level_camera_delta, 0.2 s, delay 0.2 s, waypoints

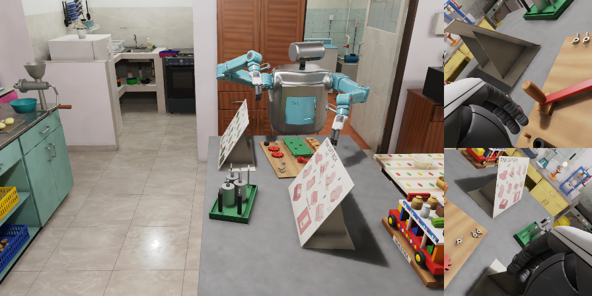R 190 537 1876, 0 100 0, 1 0 -100, 27, tips 15 26 124, 24 68 126, 7 68 125. L 579 720 1684, 0 100 1, 38 -1 92, 30, tips 15 -24 125, 24 -69 125, 7 -69 125. Base. Camera 854, 0 41 91, 100 1 0

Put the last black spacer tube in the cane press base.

R500500500499499500499t500501500i501500500m500500500 L499504500500499500501t500500500i500500500m500500501 B500501500
